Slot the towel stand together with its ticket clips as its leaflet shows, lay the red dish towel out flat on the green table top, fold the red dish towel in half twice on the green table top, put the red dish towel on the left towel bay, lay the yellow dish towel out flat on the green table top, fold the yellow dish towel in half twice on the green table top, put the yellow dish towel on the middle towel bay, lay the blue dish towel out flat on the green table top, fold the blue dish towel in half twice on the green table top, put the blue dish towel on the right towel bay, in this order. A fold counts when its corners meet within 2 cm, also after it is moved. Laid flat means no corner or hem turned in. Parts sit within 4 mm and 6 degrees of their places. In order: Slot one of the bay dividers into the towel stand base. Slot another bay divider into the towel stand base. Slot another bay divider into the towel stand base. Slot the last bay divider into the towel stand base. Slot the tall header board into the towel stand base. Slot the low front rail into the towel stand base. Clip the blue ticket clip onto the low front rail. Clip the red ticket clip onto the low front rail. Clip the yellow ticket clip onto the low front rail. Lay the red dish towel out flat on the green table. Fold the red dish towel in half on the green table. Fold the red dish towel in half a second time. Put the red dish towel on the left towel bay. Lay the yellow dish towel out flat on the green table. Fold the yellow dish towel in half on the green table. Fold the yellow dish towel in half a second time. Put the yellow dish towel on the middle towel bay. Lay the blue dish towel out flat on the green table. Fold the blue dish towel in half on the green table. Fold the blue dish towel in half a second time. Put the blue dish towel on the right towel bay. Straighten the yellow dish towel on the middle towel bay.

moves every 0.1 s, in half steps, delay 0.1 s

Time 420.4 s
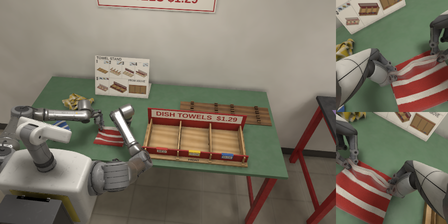C544 R432833543476592469510534593000t517539635i527551635m507551635r489547560e470798452 L395833549517592465489467406000t517459634i528447635m508445637r489453560e312752493

R501496505499502502500t505536483 L500498500497500501500t504467484
R501496510497502501500t505536483 L498498499495500501500t504467484
R501496510496500500500t505536483 L497498501495500501500t504467485
R500496507497500501500t505536483 Lt504467485
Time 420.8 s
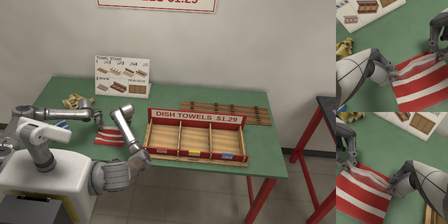C544 R432833544476591468511536593000t517539635i527551635m507551635r489547560e469797454 L395833549516591462489464407000t517459634i528447635m508445637r489453560e313752493

R500496504t505536483 L498498499497498501500t504467485
Rt505536483 L499498497t504467485
R501498498500500500500t505536483 Lt504467485
R501498498t505536483 Lt504467485
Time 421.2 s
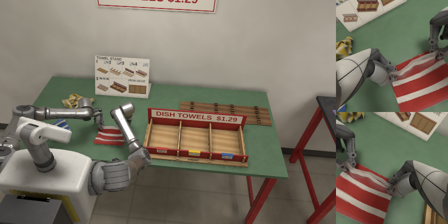C544 R432833545475591466511537592000t517539635i527551635m507551635r489547560e468795456 L395833549517591461490462408000t517459634i528447635m508445637r489453560e314751494

Rt505536483 Lt504467485
Rt504534484i494487493m498486491 Lt504468486i492515493m497518489
Rt501516493i499502500m500502498r500498503 Lt500486494i497501499m499502496r500501503
Rt496484501i501528504m501531503r500497507 Lt496519501i500476503m500473500r500501505
Rt494463500i501541502m500543502r500497510 Lt494538500i499453501m499459500r500504508
Rt493456500i499544499m499545499r500498509 Lt493544500i498460500m499457499r500503508
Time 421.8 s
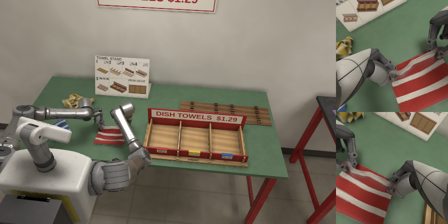C544 R432833546475591467511537592000t517542633i527558636m507558635r489545563e468795456 L395833549517591461490462408001t517458633i528442636m507440636r489454563e314751494

Rt496471498i498522498m499525497 Lt496527498i497478498m499475497r500501505
Rt498489498i498512497r500500502 Lt499510499i497491498m500491498r500500503
hold
Ri500503499
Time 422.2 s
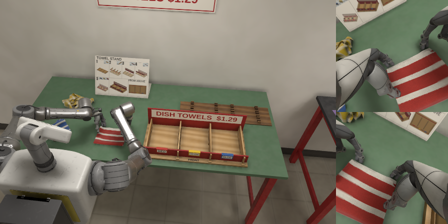C544 R432833546475591467511537592083t510501634i526598636m507601635r489543572e468795456 L395833549517591461490462408082t510499634i526403636m507399635r489456570e314751494

R500498500i500501500
L500496500
R500496500499500502500t500501500 L500496500500502500500
hold
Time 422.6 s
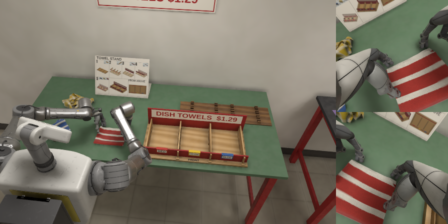C544 R432833546475591467511537592085t510500634i526601635m507602635r489543572e468795456 L395833550517591461490462408084t510500634i526399636m507399635r489457571e314751494

R500496500 L501496498
R500496500 L500496500
R500496500 L500496500503500499500
R502494501 L499494502
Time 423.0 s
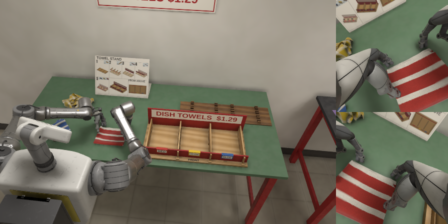C544 R432833546475591466510537592085t510501634i526601635m507602635r489543572e468794456 L395833550516590461489462408084t510500634i526399636m507399635r489457571e315751494

R502492504503500499500 L500492504503500499500
R503490506504500498500 L501490505504500500500
R503488506505500499500 L500488507507500500500
R503486506508500498500 L498486508507500500500
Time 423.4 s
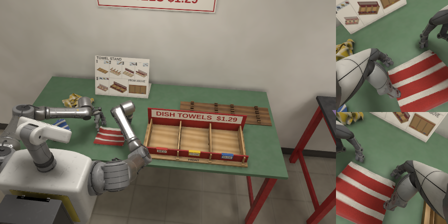C544 R432832548475591467511536593085t510501634i526601635m507602635r489543572e468794457 L395832551517591463489464407084t510500634i526399636m507399635r489457571e314751494

R503482506511500497500 L495482509509500501500
R504476505512498495500 L493474508515502502500e492486502
R508466502517498491500 L488464505519502504500
R509458501520498489500 L482458503522502506500
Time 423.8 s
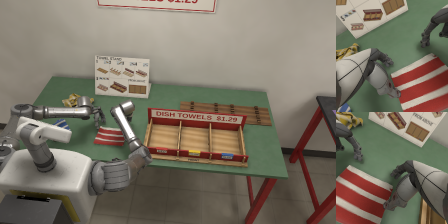C544 R433828550478594474511529595085t510501634i526601635m507602635r489543572e469794457 L394828554516594470489472405084t510500634i526399636m507399635r489457571e312749494

R508454498521498487500 L481456501524502507500
R508460498519498488500 L481460501522502506500
R506472497514498492500 L487472499516502504500
R504482498509500496500 L491484499510500503500
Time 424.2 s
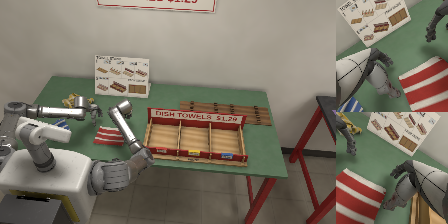C544 R435819551486598488511513598085t510501634i526601635m507602635r489543572e473795454 L390819556511598486488487401084t510500634i526399636m507399635r489457571e306745493

R503490499504500498500 L496492500
R501496498
hold
hold
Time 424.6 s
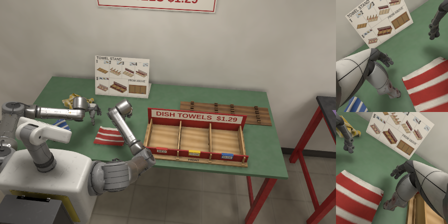C544 R436817551489599492511509599085t510501634i526601635m507602635r489543572e473796454 L388818556509599490489491401084t510500634i526399636m507399635r489457571e304745492

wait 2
R499504502504504500500
R495512504512506500500
R492522507519510499500
R488528509524514498500
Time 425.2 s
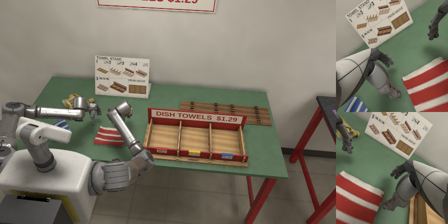C544 R435819552488599496514506599085t510501634i526601635m507602635r489543572e473797452 L388818556509599490489491401084t510500634i526399636m507399635r489457571e304745492

R486532508527516497500
R486534508526516499500
R490532506519510499500
R496528502510506499500e495508488
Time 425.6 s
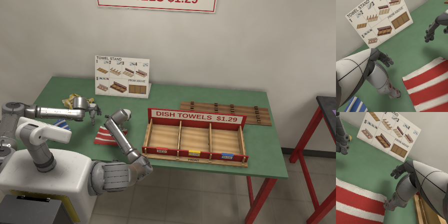C544 R433826555490598515524488596085t510501634i526601635m507602635r489543572e469804446 L388818556509599490489491401084t510500634i526399636m507399635r489457571e304745492

R502526501504502500500e506500497
R503524502e511496501
R504522500e508498502
R504520500e501498503
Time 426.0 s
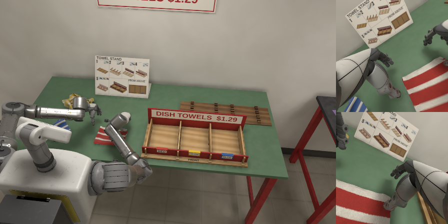C544 R432832556491598520526483595085t510501634i526601635m507602635r489543572e469805444 L388818556509599490489491401084t510500634i526399636m507399635r489457571e304745492

R505512503
R507504504
R509498505
R508498507
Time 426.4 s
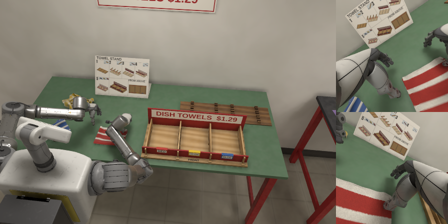C544 R433835557491598520526483595085t510501634i526601635m507602635r489543572e470805444 L388818556509599490489491401084t510500634i526399636m507399635r489457571e304745492

R508498507
R509498505
R509498505
R509498505
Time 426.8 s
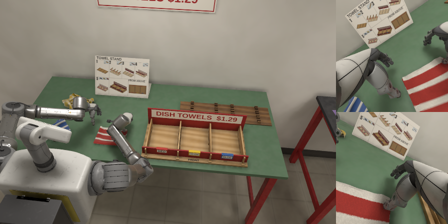C544 R435835559490598520526483595085t510501634i526601635m507602635r489543572e470804445 L388818556509599490489491401084t510500634i526399636m507399635r489457571e304745492

R509498505
R509498505
R509500505
R509500505
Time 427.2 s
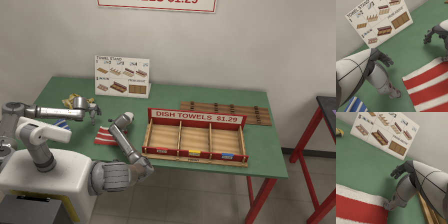C544 R437835560491598520526483595085t510501634i526601635m507602635r489543572e471803446 L388818556509599490489491401084t510500634i526399636m507399635r489457571e304745492

R509500505
R507500504
R505500503
R503500502
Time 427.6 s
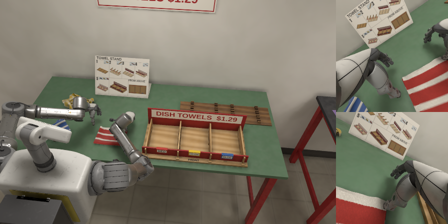C544 R438836562490598520526483595085t510501634i526601635m507602635r489543572e471802446 L388818556509599490489491401084t510500634i526399636m507399635r489457571e304745492

R503500502
hold
hold
hold
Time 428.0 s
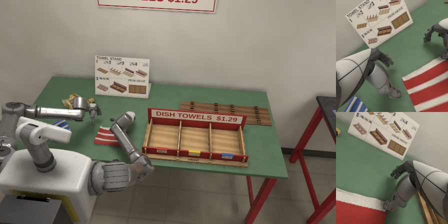C544 R439836563490598520526483595085t510501634i526601635m507602635r489543572e471802447 L388818556509599490489491401084t510500634i526399636m507399635r489457571e304745492

Re511492509
Re531480515
Re542468519
Re545462521
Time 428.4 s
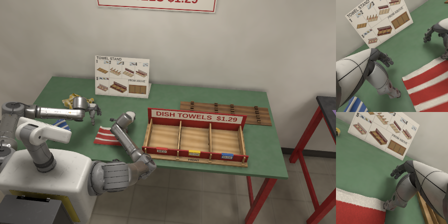C544 R439836563491598520527483595085t510501634i526601635m507602635r489543572e474801448 L388818556509599490489491401084t510500634i526399636m507399635r489457571e304745492

R502496497500500500500t501504500i500497500m500497500e536466521
R502490497t501506500i500495500m500495500e520480514
R499482497t501506500i500495500m500495500e507490508
R499472497t501504500i500495500m500495500e505490507 L499496497
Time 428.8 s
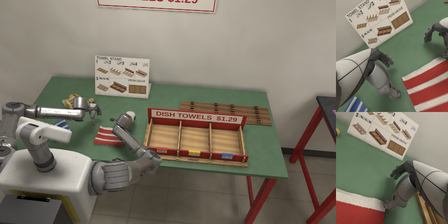C544 R439835563491598520527483595077t511505633i526598635m507598635r489543572e482795451 L388818556509599490489491401084t510500634i526399636m507399635r489457571e304745492

R501462491t500506500m500497500r500500499e511490504
R503454479502498501500t500501500i500499500m500499500r500500499 L501498494
R505450464504496500500i500499500m500499500r501500500 L506498490502500501500
R507446447506496501500r500500501 L508496486503500502500
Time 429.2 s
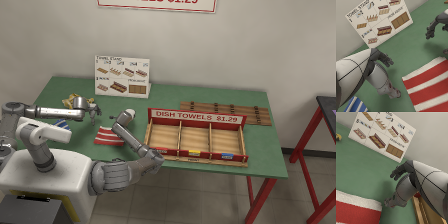C544 R440827560490597521526482595069t512509634i526594635m507595635r489543571e486793451 L389818556509599490489491401084t510500634i526399636m507399635r489457571e304745492

R508446433506494501500 L512498484
R509446424506492501500e549504459 L513498482503500502500
R507454419509492501500e548506452 L515498481504500500500
R503464414513492501500e541514440 L518500480504500500500
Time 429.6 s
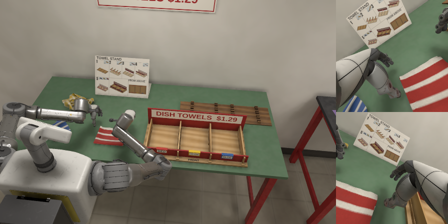C544 R441815546489596526521477595070t512508634i526594635m507594635r489543572e495795443 L391817553508599493489494401084t510500634i526399636m507399635r489457571e305745492

R499476409516492500500e536524429 L523502481503500502500
R496488406520492502500e532530417 L526504478502500504500
R497496401522492501500e527532405 L527504476504500505500
R493498399522492501500e521530399 L527502476505500503500
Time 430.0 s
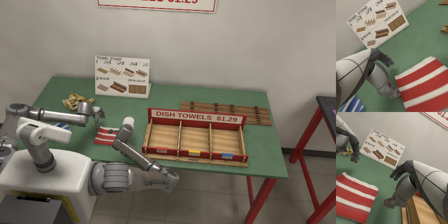C544 R442811527486591538516464592070t512508634i526594635m507594635r489543572e504800427 L396818549506600495489496401084t510500634i526399636m507399635r489457571e308747493

R490500400522492501500 L529504477503502502500
R490504400523490500500 L526506478503500502500e529508505
R491508403525490501500 L529506477503500502500e531504506
R488514403527492502500 L533506478503500502500
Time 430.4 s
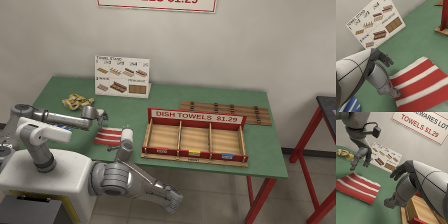C544 R441810507483583553511448585070t512508634i526594635m507594635r489543572e508806404 L402819544504600498489499401084t510500634i526399636m507399635r489457571e312749494

R485522406530494501500e474522361 L541508477502500504500
R480532410532494500500e455520352 L545512477502500504500
R476540413532494500500e444512353 L550514478503500502500
R473546413532494500500e459496375 L550514478
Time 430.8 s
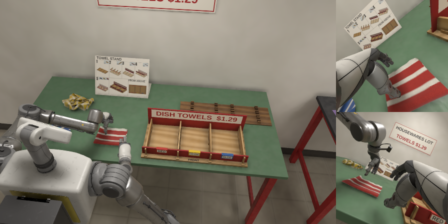C544 R438814488480569569508431572070t512508634i526594635m507594635r489543572e504810374 L412822540502600500489500401084t510500634i526399636m507399635r489457571e321751495

R473548415530494501500e499478421 L547514478502500501500
R476550422528492500500e534468469 L545514482502500504500
R479542433523492500500e550470505 L538512485
R484528452518494501500e538480515 L530506487
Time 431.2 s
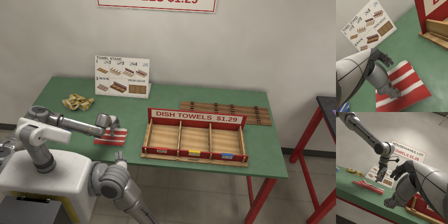C544 R433823471478553582506417555070t512508634i526594635m507594635r489543572e502807355 L422825536500600502489502401084t510500634i526399636m507399635r489457571e331755495

R487516470511496501500 L517502491
R491508483504496500500
hold
hold
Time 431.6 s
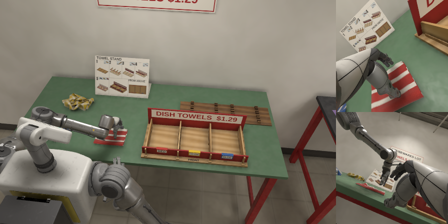C544 R432825466476546585506413549070t512508634i526594635m507594635r489543572e507804357 L425826535500600502489502401084t510500634i526399636m507399635r489457571e336756495

hold
R498500499
hold
R496500500 L497498498
hold
R497500498 L497498498
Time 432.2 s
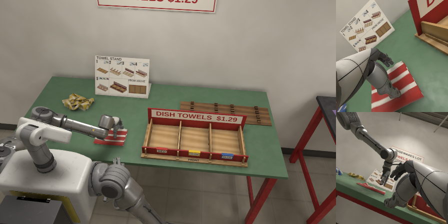C544 R432826466475547585505413549070t512508634i526594635m507594635r489543572e507804357 L425826535500600502489502401084t510500634i526399636m507399635r489457571e336756495

hold
hold
L506506501497500505500
L517514503492500509500
L527520502489500512500
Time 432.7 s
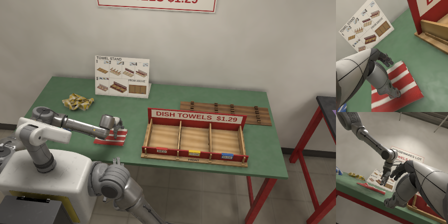C544 R431826466475547585505413549070t512508634i526594635m507594635r489543572e507804357 L426827536498600500489500401084t510500634i526399636m507399635r489457571e337756495

L529524502489500512500
L520522502493500508500
L509518501498500503500
L502514501
